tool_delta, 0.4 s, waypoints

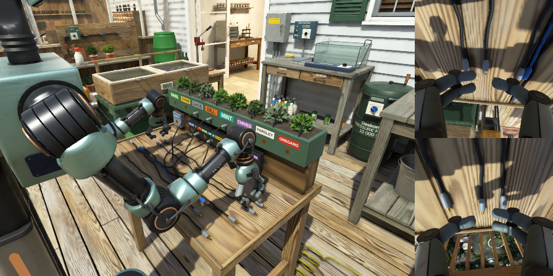R 135 574 629, 17 98 -11, 76 -6 65, 24, tips 0 -21 129, 12 20 131, -12 20 130. L -271 573 1123, -12 96 26, -79 7 -61, 24, tips 0 21 130, 12 -20 130, -12 -20 130. Base. Camera 629, -1 47 89, 100 3 0

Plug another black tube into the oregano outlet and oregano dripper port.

R511496553501500502501t500500500i500500500m500500500 L513503553498500497499t500500500i500500500m500499500 B500500500
